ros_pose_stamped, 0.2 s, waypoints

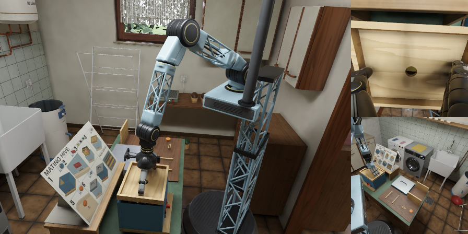R 241 654 226, 1 6 -100, 50 -86 -5, 152, tips 0 -102 166, 30 111 168, 0 111 168, -30 111 168. Camera -323 1296 1012, 48 -76 -45, -83 -56 6
pose: {position: {x: 0.2408, y: 0.6539, z: 0.2260}, orientation: {x: -0.965, y: -0.260, z: -0.015, w: 0.029}}
gripper: {position: 0.1523}
thumb: {thumb_x: 0.0000, thumb_y: -0.1017, thumb_z: 0.1659}
index: {index_x: 0.0303, index_y: 0.1107, index_z: 0.1685}
middle: {middle_x: 0.0000, middle_y: 0.1107, middle_z: 0.1684}
ring: {ring_x: -0.0303, ring_y: 0.1108, ring_z: 0.1684}

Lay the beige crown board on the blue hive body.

pose: {position: {x: 0.2404, y: 0.6494, z: 0.2194}, orientation: {x: -0.965, y: -0.260, z: -0.004, w: 0.010}}
thumb: {thumb_x: 0.0000, thumb_y: -0.1469, thumb_z: 0.1243}
index: {index_x: 0.0303, index_y: 0.1304, index_z: 0.1433}
middle: {middle_x: 0.0000, middle_y: 0.1320, middle_z: 0.1433}
ring: {ring_x: -0.0303, ring_y: 0.1307, ring_z: 0.1445}
